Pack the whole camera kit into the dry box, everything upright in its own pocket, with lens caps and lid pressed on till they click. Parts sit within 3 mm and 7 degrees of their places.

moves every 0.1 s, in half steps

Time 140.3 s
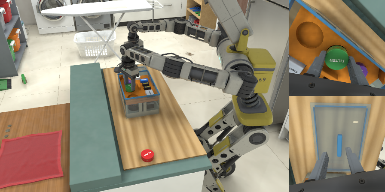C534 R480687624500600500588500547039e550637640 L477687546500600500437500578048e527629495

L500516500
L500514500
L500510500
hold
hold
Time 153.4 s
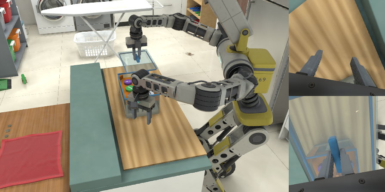C534 R486668589500600501597500525016e546626629 L493687478500600500414500552063e549625433

R508526402500498500500
R508528402
R507526406
R507520425
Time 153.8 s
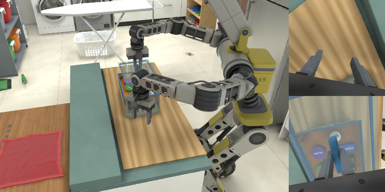C534 R487674570500600501597500526016e540628617 L493687478500600500414500552063e549625433

R504514447498498499500
R501506474
R500500493
hold
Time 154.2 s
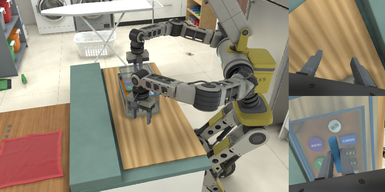C534 R488676563501600500596499526016e539629613 L493687478500600500414500552063e549625433

hold
R498498477499504502500
R496500456502508501500
R495502446502506501500
